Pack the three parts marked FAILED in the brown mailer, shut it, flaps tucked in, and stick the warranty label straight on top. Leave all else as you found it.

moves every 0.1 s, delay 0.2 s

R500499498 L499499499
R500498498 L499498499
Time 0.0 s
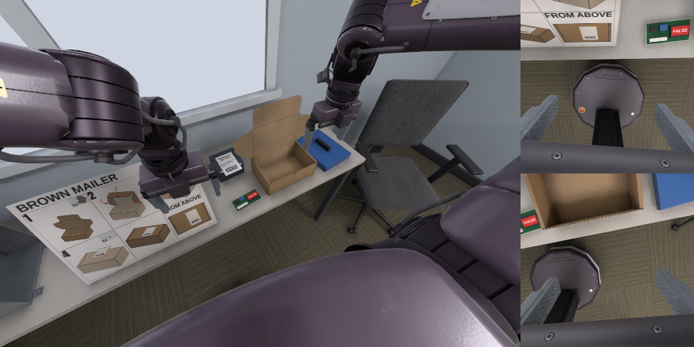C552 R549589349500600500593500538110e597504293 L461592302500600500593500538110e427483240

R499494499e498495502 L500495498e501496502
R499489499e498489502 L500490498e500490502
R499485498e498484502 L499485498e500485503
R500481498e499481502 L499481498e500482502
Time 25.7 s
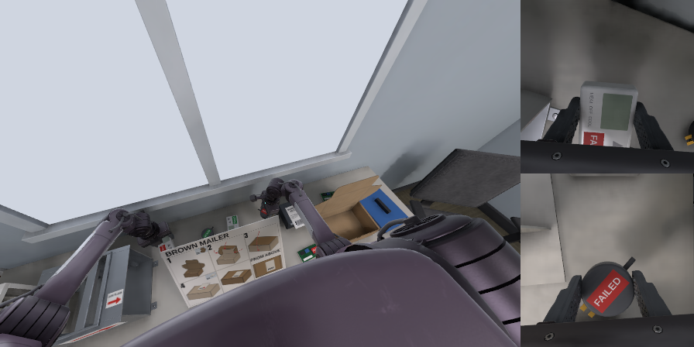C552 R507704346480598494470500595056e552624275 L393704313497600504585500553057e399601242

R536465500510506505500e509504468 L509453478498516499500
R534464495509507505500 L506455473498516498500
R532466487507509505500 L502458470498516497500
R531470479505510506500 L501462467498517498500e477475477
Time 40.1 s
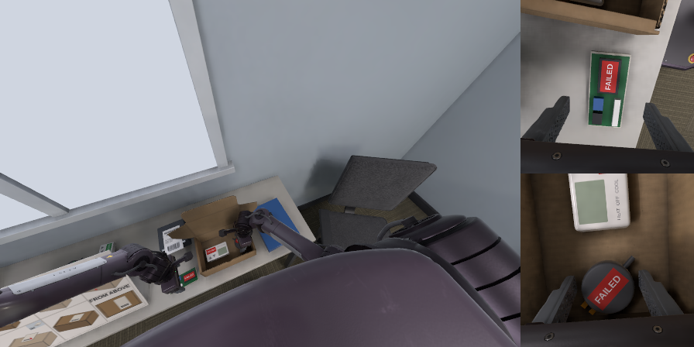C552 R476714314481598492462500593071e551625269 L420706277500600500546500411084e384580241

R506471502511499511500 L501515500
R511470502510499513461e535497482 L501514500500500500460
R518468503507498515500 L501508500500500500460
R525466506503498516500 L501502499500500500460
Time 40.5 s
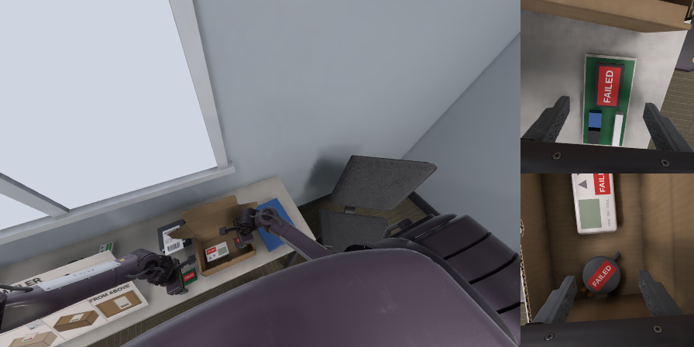C552 R477700316471596504463485591071e562625262 L420716276500600500546500411084e388586244

R531466509498497514500
R534468511495496511500 L501499499501500501460
R535470513492496509500 L500499500500500501460e501498504
R535471515490497508500e522491535 L500500500500500500490
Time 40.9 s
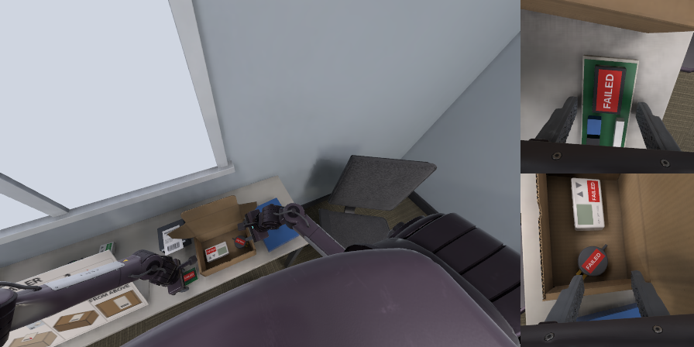C552 R487685318451587508465472589046e573623255 L420718277500600500545500411060e389588244

R534473521489498507500e533482549 L500500500500500500490
R531475527488498506500e531476555 L501498499500500500490
R519479534486498505500e516474563 L501490499
R506484539486498504500e500473567 L500479499
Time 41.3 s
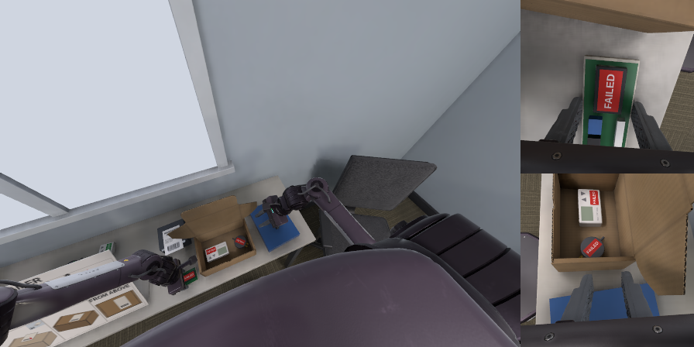C552 R501673325440580495464479591032e583619267 L420718277500600500545500411055e389587245

R495489538487498502500e485475563 L499469500
R488493532489498501500e478477552 L499466499
R490495518e484485532 L500478498
R497497505499500500500 L501492498
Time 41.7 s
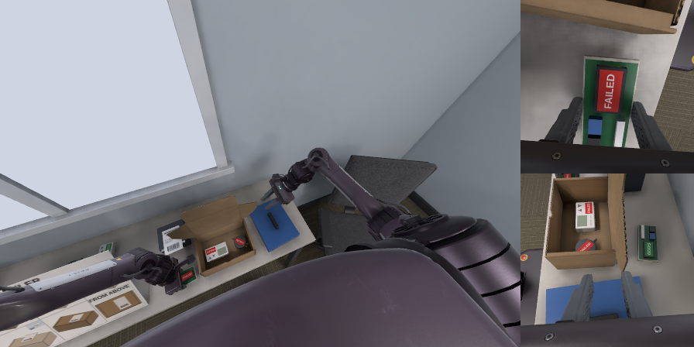C552 R505666341436573477462495592032e584608293 L419710276500600500545500411055e385582242

hold
hold
hold
hold
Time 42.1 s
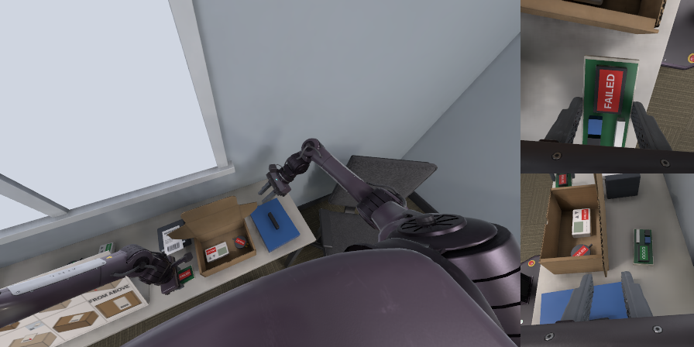C552 R503665346436572473462500592032e581604301 L420704276500600500545500411055e383579241

L499501500
R498499499
L499500499
hold
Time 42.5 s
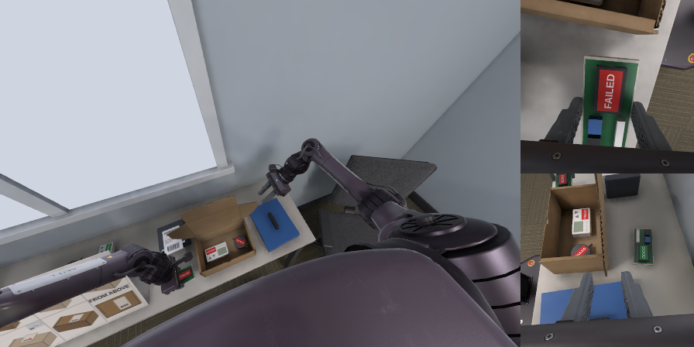C552 R503665346436572473462500592032e581604301 L420705276500600500545500411055e383579241

L500499499
R501500499
L503488499501501500500
L507469497501504500500
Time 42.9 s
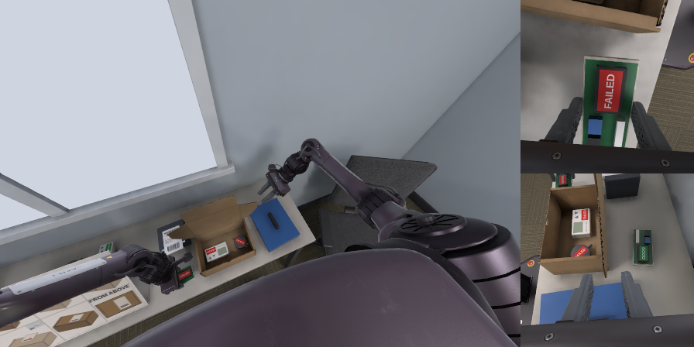C552 R502665346436572473462500592032e581604301 L419705276500600500545500411055e383579241

L516459500501505501500
L526463508502505501500e500487511
L535472515502504501500
L542480519501503501500
